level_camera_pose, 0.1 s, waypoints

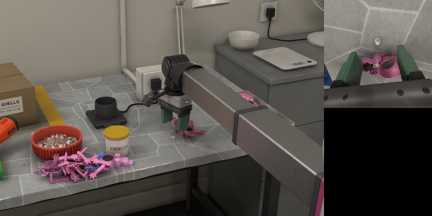R 46 751 1504, 0 100 0, -66 0 75, 62. Camera 807, 0 42 91, 100 -1 0
R512688626500600500434500575062

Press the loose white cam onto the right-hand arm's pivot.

R511693626499600500433499574027
